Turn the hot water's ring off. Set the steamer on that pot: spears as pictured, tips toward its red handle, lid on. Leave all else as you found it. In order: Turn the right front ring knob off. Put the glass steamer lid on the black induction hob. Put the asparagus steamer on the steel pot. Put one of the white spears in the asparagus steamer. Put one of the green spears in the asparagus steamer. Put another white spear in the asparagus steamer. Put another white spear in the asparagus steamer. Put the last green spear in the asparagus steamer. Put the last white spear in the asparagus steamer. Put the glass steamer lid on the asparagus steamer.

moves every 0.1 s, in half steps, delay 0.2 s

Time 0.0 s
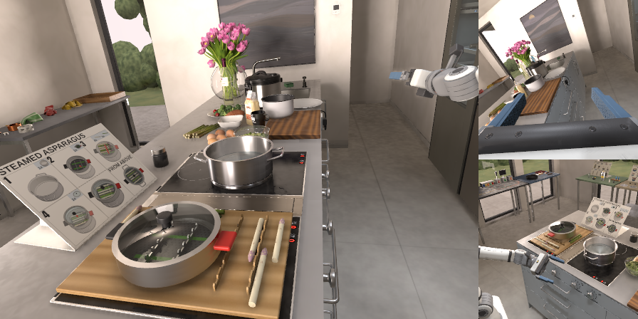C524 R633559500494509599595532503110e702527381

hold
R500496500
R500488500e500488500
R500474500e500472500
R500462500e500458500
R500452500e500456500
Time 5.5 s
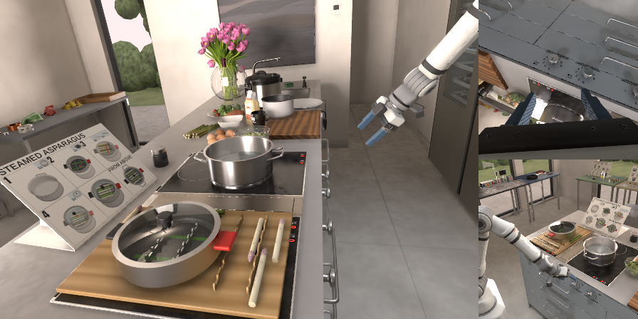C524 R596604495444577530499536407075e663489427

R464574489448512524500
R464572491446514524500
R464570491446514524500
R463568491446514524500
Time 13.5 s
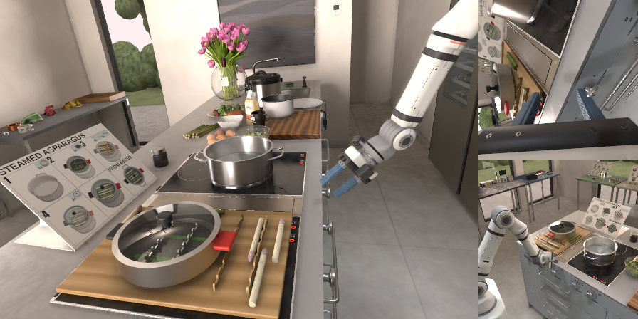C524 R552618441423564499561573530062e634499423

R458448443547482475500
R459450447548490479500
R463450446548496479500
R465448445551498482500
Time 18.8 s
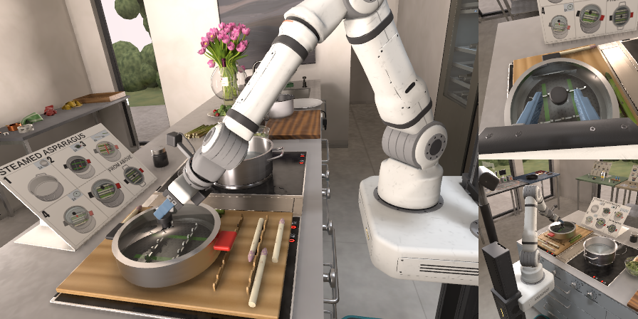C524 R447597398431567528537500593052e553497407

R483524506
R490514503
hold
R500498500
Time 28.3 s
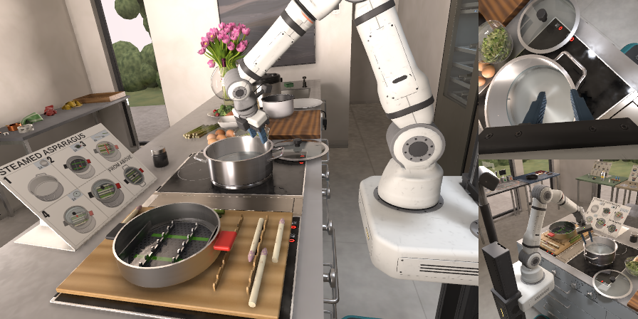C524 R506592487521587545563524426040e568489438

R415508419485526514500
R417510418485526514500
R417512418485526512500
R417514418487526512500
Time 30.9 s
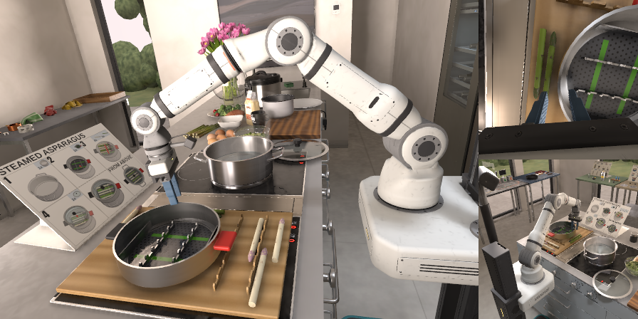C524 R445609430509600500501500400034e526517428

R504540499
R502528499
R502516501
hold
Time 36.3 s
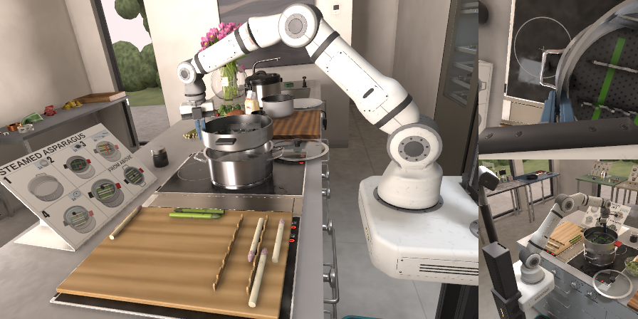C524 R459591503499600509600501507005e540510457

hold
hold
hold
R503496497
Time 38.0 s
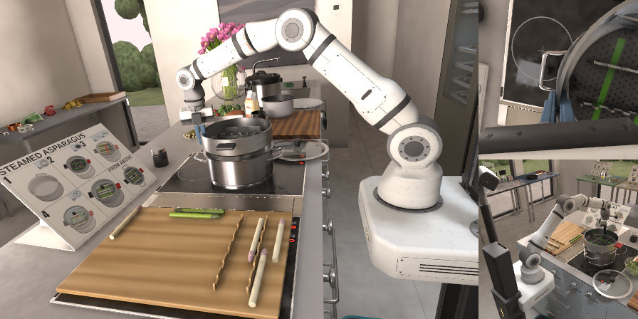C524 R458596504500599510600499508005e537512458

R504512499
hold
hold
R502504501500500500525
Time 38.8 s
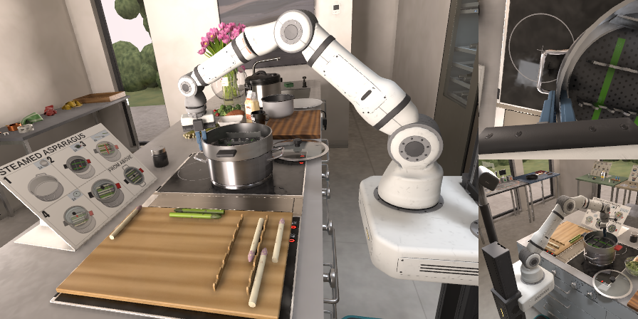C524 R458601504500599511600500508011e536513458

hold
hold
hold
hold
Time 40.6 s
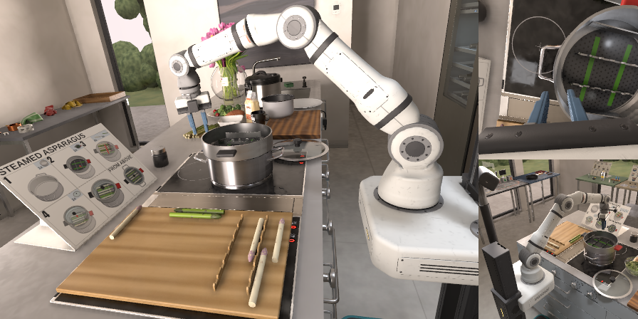C524 R459582499508599509599491506030e537511455

R437526409475514509500
R425542410474514513500
R420546414477514514500
R419548418478512512500
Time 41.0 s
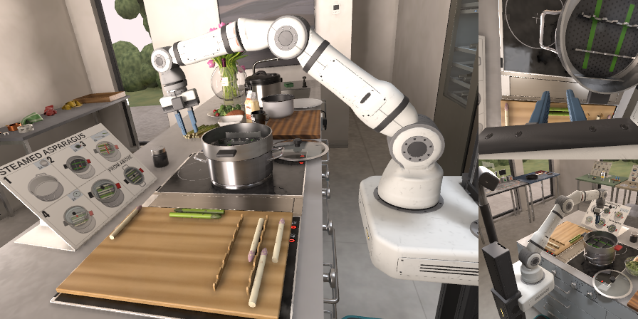C524 R451580482512599495599488500027e530516452

R417550420480512511500
R416552423480512511500
R416552423483512513497
R416552423483512515497
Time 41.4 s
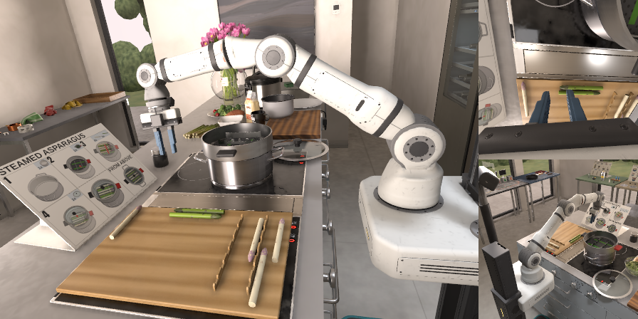C524 R434590465503598479600495492027e521527450

R418552424481512515500
R426546430483512515500
R435540441485512514500
R451528455488508511500
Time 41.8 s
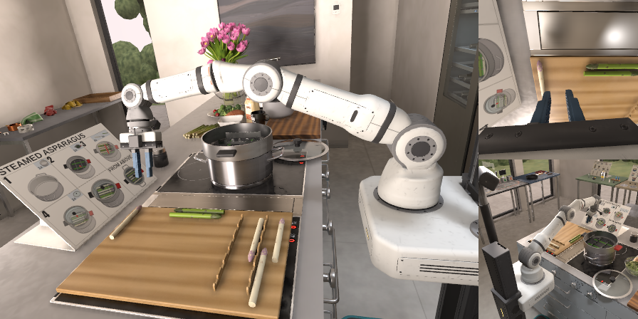C524 R417600449492594468599503484024e512541446

R468520473491506506500
R483510490
R495502495499502502500
hold
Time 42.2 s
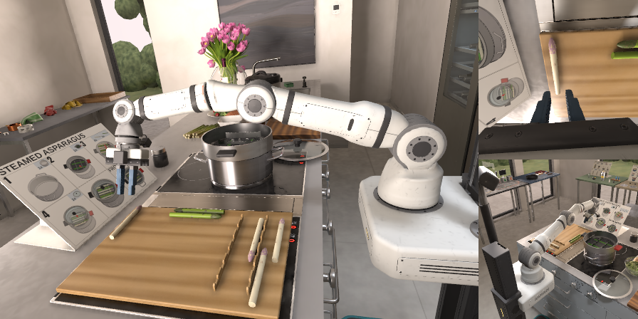C524 R407606440484591461597508478024e507552444

hold
R498512499
R495526495
R493548489
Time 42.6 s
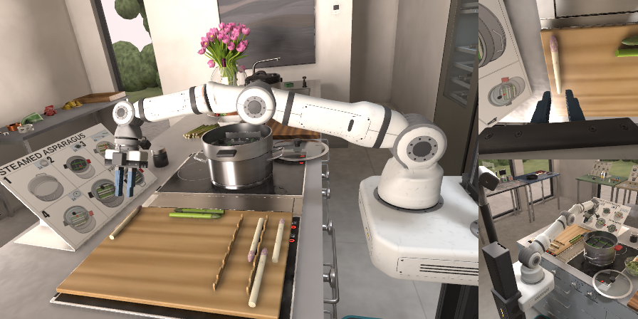C524 R406607439483590460597509477024e507552444

R491562488
R493564489
R494554491
R497540495
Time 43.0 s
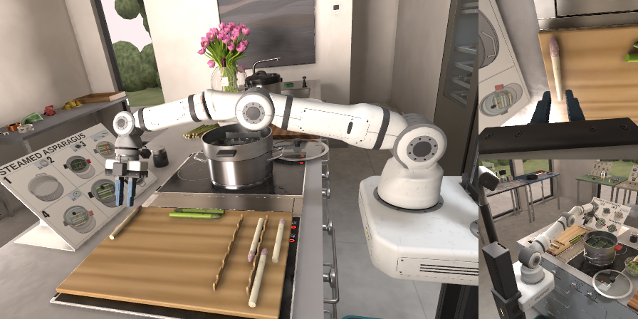C524 R405614438483590460597508477024e506557443

R499530498
R501516502
hold
hold
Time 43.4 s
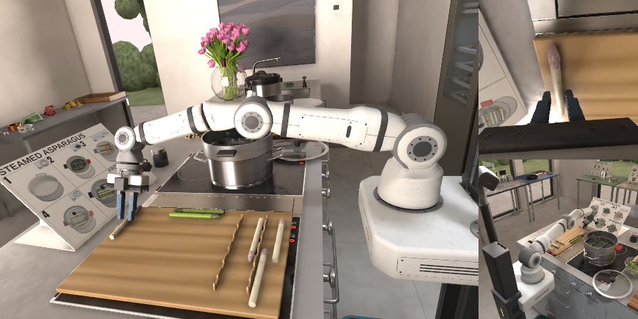C524 R404624436483590460597509477024e505561443

R500500500500498500496
hold
R502502499
hold
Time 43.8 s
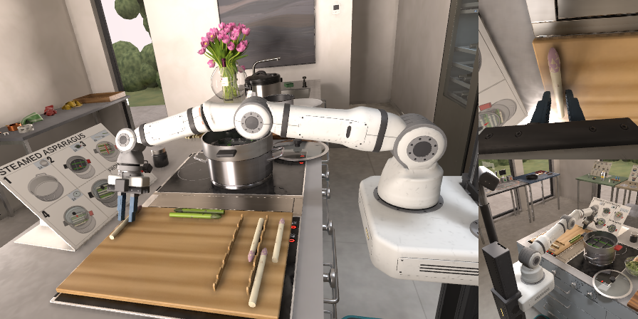C524 R404626436483590460597509478024e504562443

R500500500500500500496
hold
R500500500500500500496
hold
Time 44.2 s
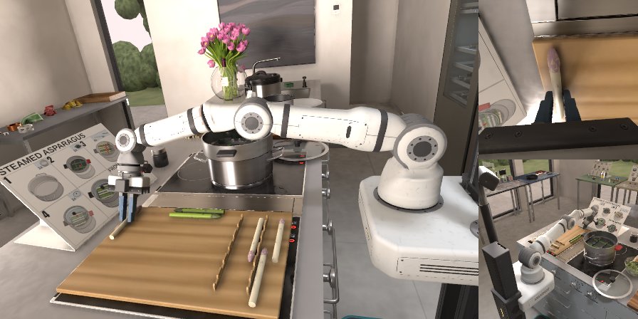C524 R404626436483590460597509478016e504562443

R502498499500500500496
hold
R500498500500500500497
R500498500500500500497
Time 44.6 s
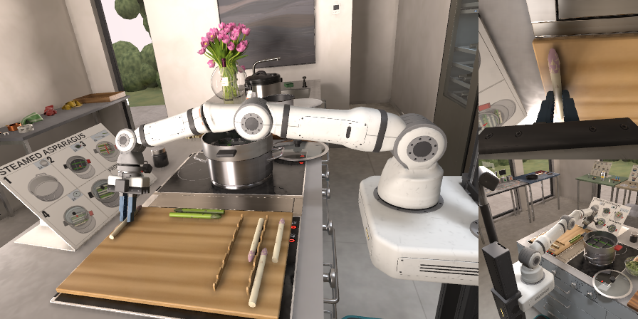C524 R404626436483590460597509478012e504562443

R500500500500500500497
hold
R500500500500500500497
hold
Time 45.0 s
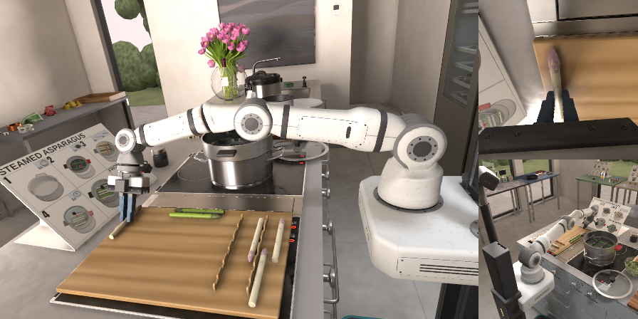C524 R404626436483590460597508478012e504563443

hold
R502486499
R502472499
R504458501
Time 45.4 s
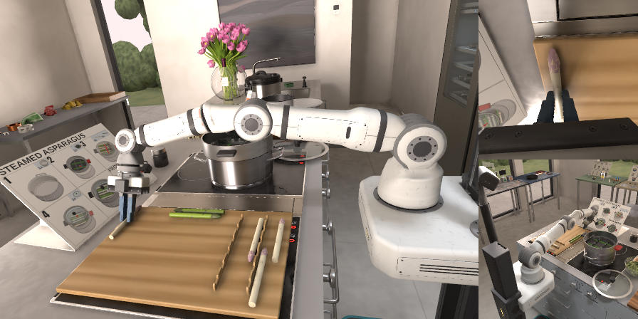C524 R404626436483590460597508478012e504563443

R510452506
R525444518
R545440530
R563432542499500498500
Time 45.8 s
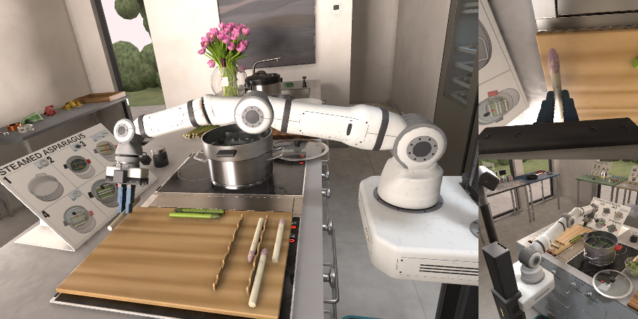C524 R405618437483590460597509478012e505558443

R573430549
R578430552499500496500
R580432554
R582434553
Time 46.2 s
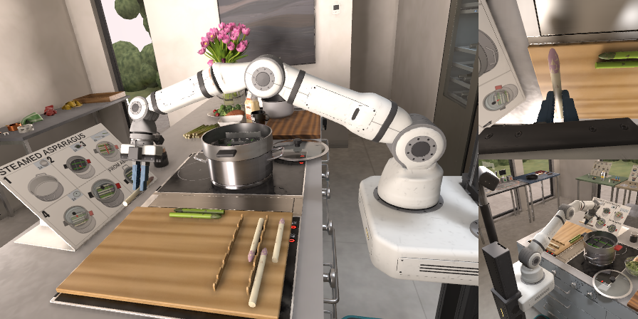C524 R418604446483590460597508478012e514536446

R583436555499500496500
R584442554
R587448556
R590456559501500496500
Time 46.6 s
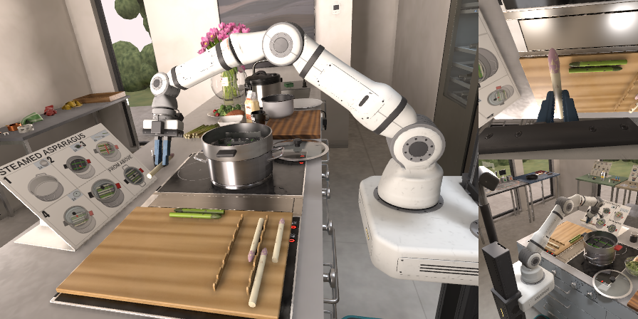C524 R433592455484590460597507477012e528519450

R592462561
R595470562
R597476562499498498500
R597484564499498496500
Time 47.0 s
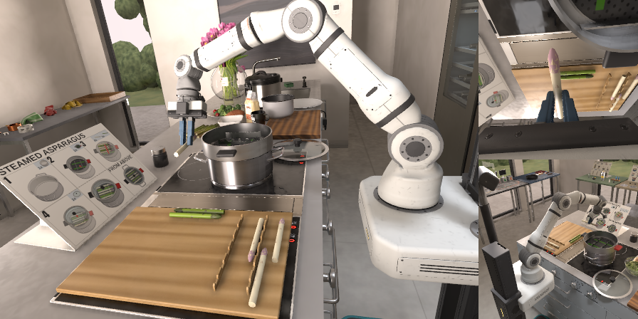C524 R451583467486591460597505477012e541507453

R597492564
R597500564499500496500
R597504562
R597510562
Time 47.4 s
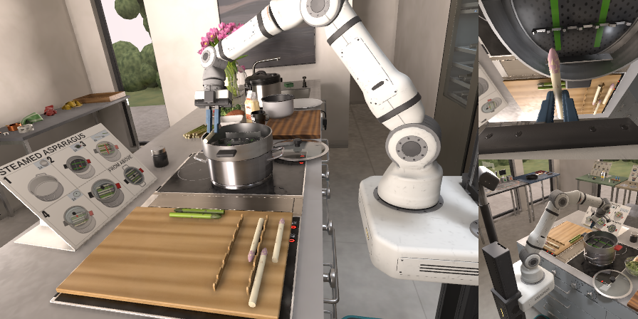C524 R474580481488590459597503478012e554499456

R597512562499500496500
R589512555
R577510548501500496500
R555508535
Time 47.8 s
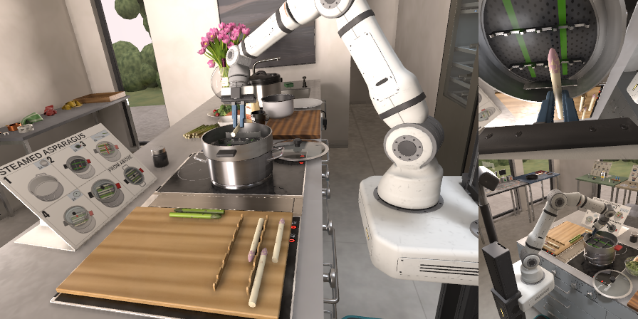C524 R494582493489590458597501477012e564495459

R535506522
R517504510
hold
hold
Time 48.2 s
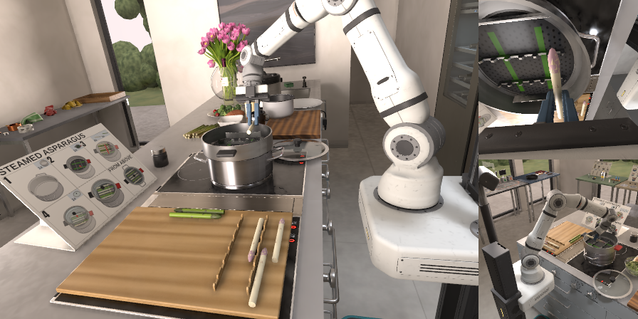C524 R504583499490591459597500477012e568494461

hold
hold
hold
R498500501
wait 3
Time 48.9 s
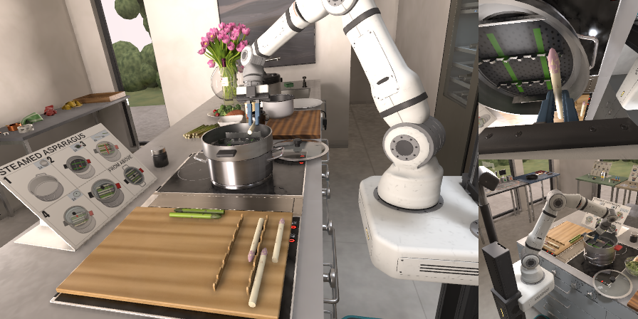C524 R505584500490591459597500477012e569494461

R502510501
R503524503500498500500
R502542506
R500552508500498500500
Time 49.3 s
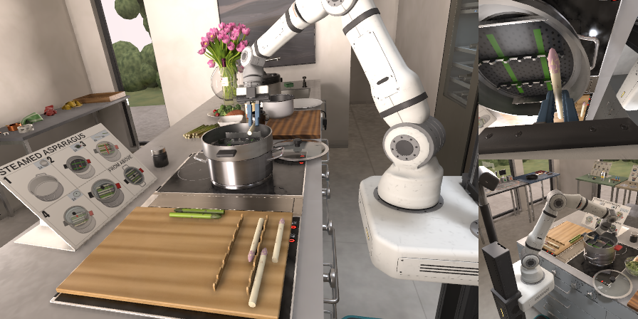C524 R505585500491591459597500478012e568495461

R502550506
R503542503
R502532501
R500526500500500500510
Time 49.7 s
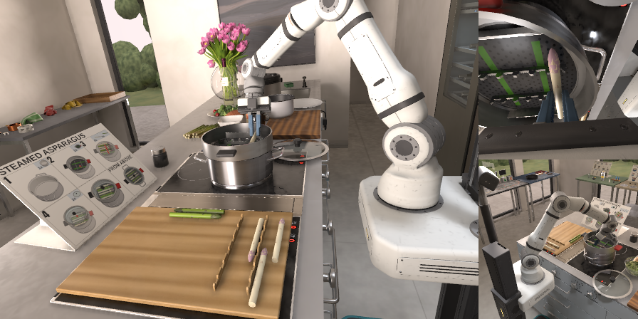C524 R505594501491590458598500479012e565497465

R500514500500500500505
hold
hold
hold
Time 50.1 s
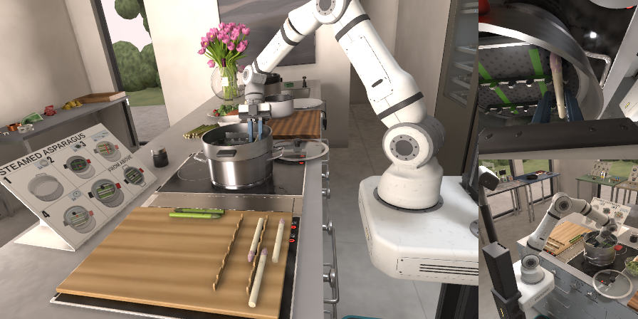C524 R505599501491591458598500479022e564499467

hold
R500500500
hold
hold
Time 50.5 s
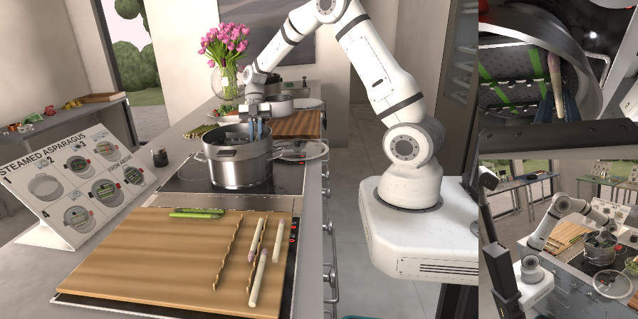C524 R505599501491591458598500479017e564499467

R500488500
R500472500
R499458498
R496452493501504498500
R486456479504516491500
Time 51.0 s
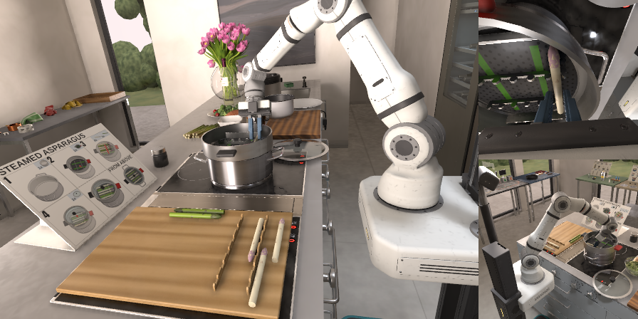C524 R505596501491591459598500479017e565498466

R476464465506528484500
R467472453509536479500
R461476446511540479500
R455478439511542480500
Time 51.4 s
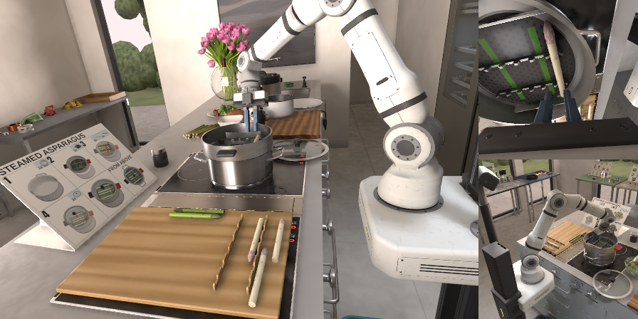C524 R502587496493592463594493466017e567495461

R452480434511542485503
R449484431509542485500
R446490427509542485500
R443496426507542488500
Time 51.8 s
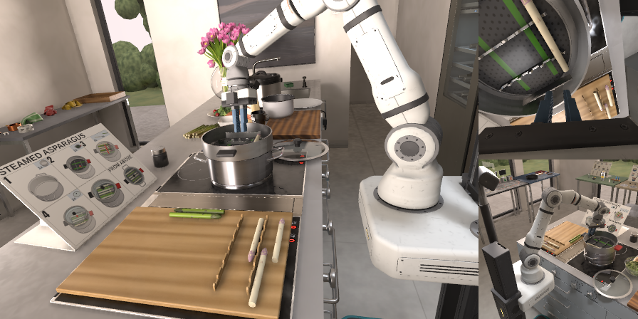C524 R492583483495596472578486439017e566492452

R445502425507542488500
R448510427507544488500
R448520427508544490500
R448530429508544490500
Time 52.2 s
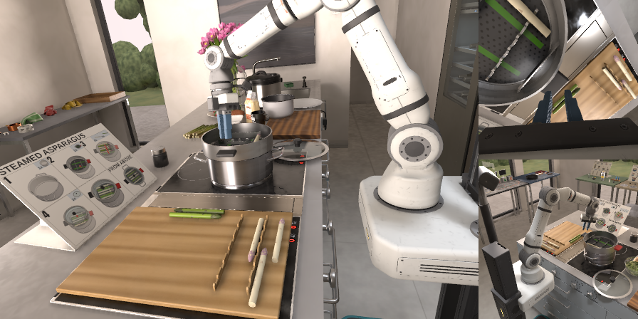C524 R481583468497598478554483418020e562492446

R449536431508546490500
R447546433510546489500
R450552435510546491500
R453556438512544491500
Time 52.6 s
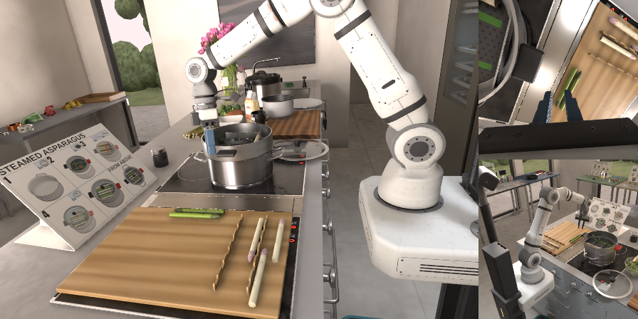C524 R469589454498599485524485404020e554495440

R456556441512544491500
R459554447513540493500
R466546455513534495500
R477532469510526497500
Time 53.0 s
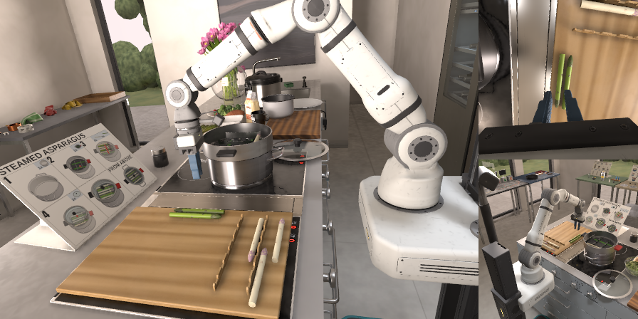C524 R459601441502600493492493401020e543502435

R487522481506516500500
R494510491504508501500
hold
hold
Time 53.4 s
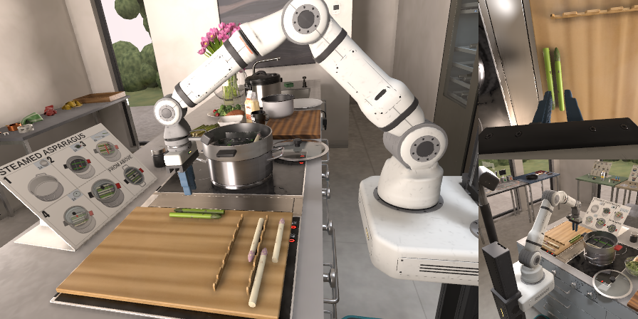C524 R455607435503600499476500403020e536507430

hold
hold
R499510498
R499522498
R501542496
